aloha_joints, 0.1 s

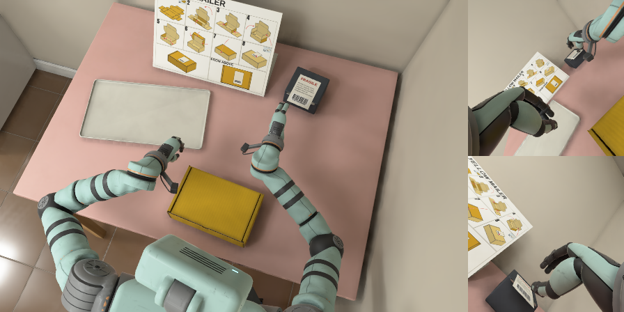R joints 55 23 -41 84 -16 -73 97, 706 -105 923, 77 -14 -62, 61 -11 78, 26, tips 13 20 105, 18 59 105, 4 58 105. L joints 46 53 -26 135 66 -106 85, 496 169 952, 26 -5 -97, -95 18 -26, 5, tips 13 -30 105, 18 -48 105, 3 -48 105. Torso joints 196. Base. Camera 67 -92 2080, 37 8 -93, 21 -98 0
[0.796, 0.925, -0.453, 2.348, 1.146, -1.846, 1.486, 0.07, 0.013, -0.030, 0.105, 0.018, -0.048, 0.105, 0.003, -0.048, 0.105, 0.968, 0.401, -0.724, 1.463, -0.274, -1.280, 1.695, 0.32, 0.013, 0.020, 0.105, 0.018, 0.059, 0.105, 0.004, 0.058, 0.105, 0.196, 0.000, 0.000, 0.000]

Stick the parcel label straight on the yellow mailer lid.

[0.797, 0.925, -0.452, 2.348, 1.146, -1.847, 1.487, 0.06, 0.013, -0.030, 0.105, 0.018, -0.048, 0.105, 0.003, -0.048, 0.105, 0.953, 0.384, -0.732, 1.350, -0.384, -1.241, 1.789, 0.32, 0.013, 0.020, 0.105, 0.018, 0.059, 0.106, 0.004, 0.059, 0.106, 0.196, 0.000, 0.000, 0.000]
